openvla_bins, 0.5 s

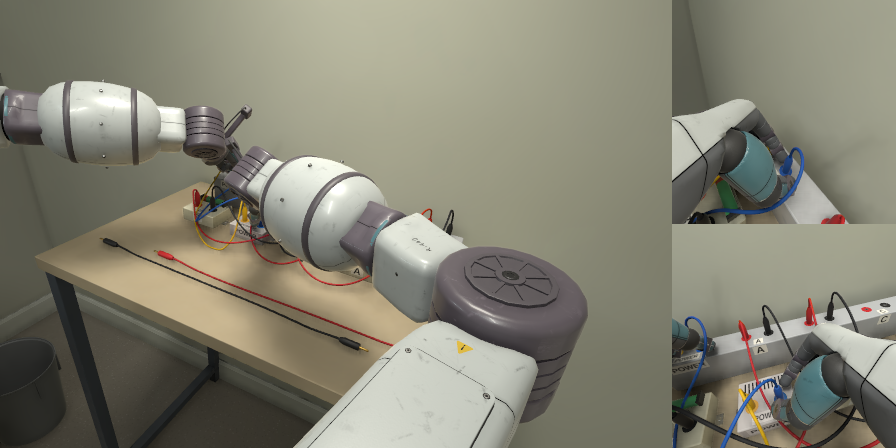R -166 -11 877, -51 46 73, 76 -15 63, 10, tips 22 37 153, 23 80 155, 9 54 92. L -244 -129 993, 38 50 77, 70 39 -60, 10, tips 21 -36 153, 23 -80 155, 9 -55 95. Base. Camera 483, 11 -87 -48

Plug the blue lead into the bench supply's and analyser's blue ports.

158 102 85 127 129 127 20 128 128 128 128 128 128 128 128 128 96 98 89 128 128 129 23 128 128 128 128 128 128 128 128 127 128 128 128
